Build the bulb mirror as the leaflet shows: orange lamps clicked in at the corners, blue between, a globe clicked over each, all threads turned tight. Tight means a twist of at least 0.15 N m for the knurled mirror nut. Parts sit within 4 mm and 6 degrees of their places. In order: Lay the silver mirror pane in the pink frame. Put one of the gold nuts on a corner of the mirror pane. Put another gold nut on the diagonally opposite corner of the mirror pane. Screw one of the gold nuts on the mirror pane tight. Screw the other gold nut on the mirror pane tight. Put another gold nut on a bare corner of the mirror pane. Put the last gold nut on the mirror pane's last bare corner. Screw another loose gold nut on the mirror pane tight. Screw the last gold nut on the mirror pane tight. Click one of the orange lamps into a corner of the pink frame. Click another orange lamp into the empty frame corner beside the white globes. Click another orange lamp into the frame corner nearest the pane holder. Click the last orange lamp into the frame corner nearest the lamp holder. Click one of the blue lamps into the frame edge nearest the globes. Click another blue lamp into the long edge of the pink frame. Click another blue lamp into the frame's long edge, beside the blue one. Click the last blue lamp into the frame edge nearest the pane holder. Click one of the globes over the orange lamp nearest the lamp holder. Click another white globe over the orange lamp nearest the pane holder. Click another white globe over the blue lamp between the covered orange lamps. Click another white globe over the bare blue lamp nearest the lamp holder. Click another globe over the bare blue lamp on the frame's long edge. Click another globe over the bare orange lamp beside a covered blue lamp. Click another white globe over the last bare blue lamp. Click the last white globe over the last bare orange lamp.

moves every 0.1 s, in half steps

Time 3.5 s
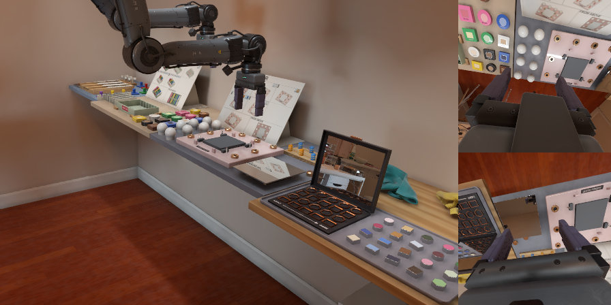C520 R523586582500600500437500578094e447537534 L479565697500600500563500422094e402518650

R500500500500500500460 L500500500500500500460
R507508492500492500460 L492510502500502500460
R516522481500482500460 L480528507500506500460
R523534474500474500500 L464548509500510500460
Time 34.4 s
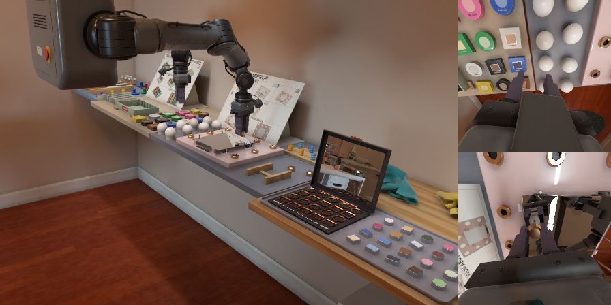C520 R518624648500600500441500419026e495527583 L450608706500600500537500407043e379526702

R425494571500466500500
R426498570501466498500
R441508556501470498500
R460516539500478500500
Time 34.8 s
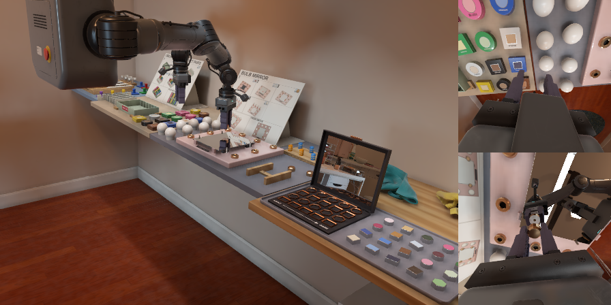C520 R504624662500600500461500408026e480529595 L450608706500600500537500407043e379526702

R480512521500488500500
hold
hold
R500500500
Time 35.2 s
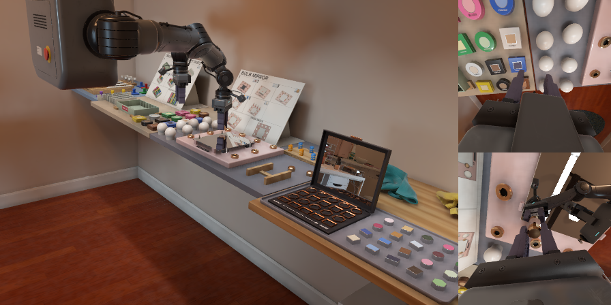C520 R500626666500600500469500405026e476531598 L450608706500600500537500407043e379526702

hold
hold
R501506498
R501514498
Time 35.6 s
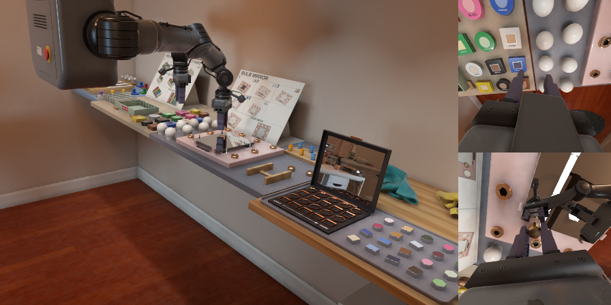C520 R500626666500600500468500405026e476532598 L450608706500600500537500407043e379526702

R502516501e493508503
R499512502
R500508500
R500504500500500500504
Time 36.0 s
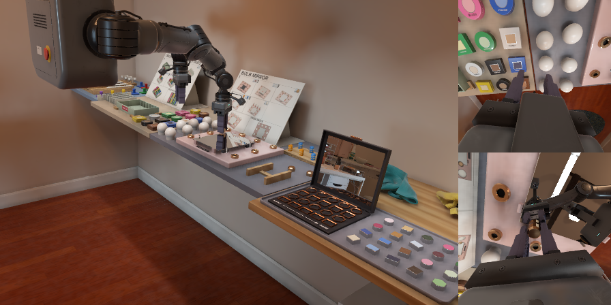C520 R500629666500600500468500405026e475533598 L450608706500600500537500407043e379526702

R500504500500504500500
R500504500500514500500
R500504500500548500500
R500504500500584500500
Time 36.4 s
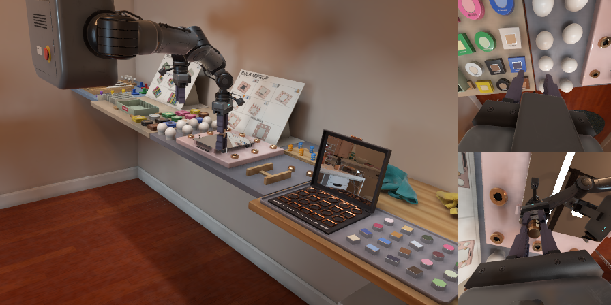C520 R500629666500600500452500412026e474535599 L450608706500600500537500407043e379526702

R500504500500600500500e484522504
R500504500500598500500e492510502
R500504500502560501500
R500504500500520500500
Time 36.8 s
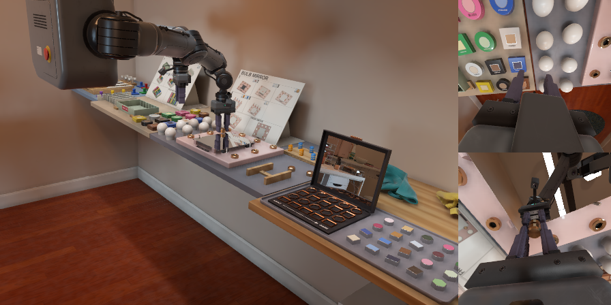C520 R500629666500600500410500457026e472537599 L450608706500600500537500407043e379526702

R500504500500504500500
hold
hold
R500504500500500500515
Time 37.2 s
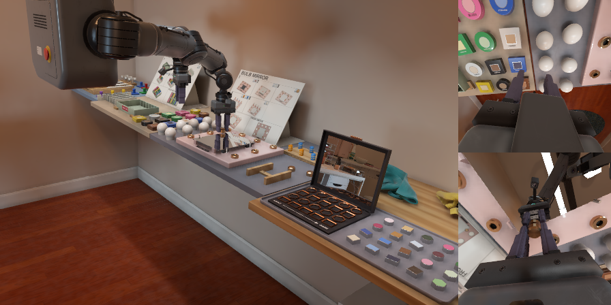C520 R500629666500600500409500459026e472537600 L450608706500600500537500407043e379526702

hold
hold
hold
hold
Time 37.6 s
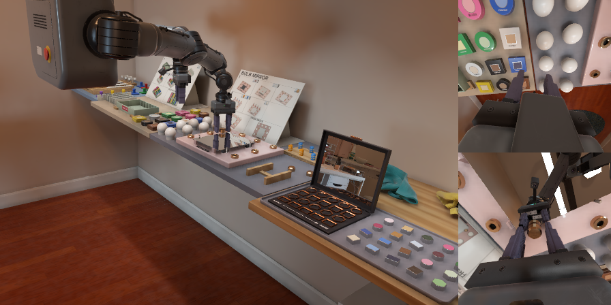C520 R500629666500600500409500459041e471538600 L450608706500600500537500407043e379526702

hold
R501496498
R506476494500498500500
R514458485500494500500
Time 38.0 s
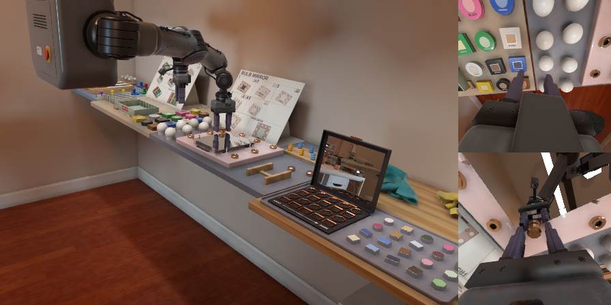C520 R500627665500600500409500458041e474536599 L450608706500600500537500407043e379526702

R536460463500482500500
R555476440500468500500
R564488429500464500500
R565496427499464502500
